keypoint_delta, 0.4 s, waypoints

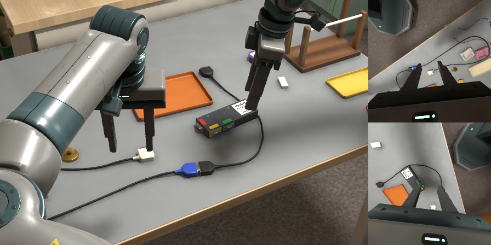R 149 706 919, -16 99 2, -9 1 -100, 54. L -92 658 714, 0 99 17, -100 0 -4, 54. Camera 860, 0 65 76, 100 0 0

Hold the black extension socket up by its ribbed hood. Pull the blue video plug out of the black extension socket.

R466536459468496491489495491 L519549551553495559526495467
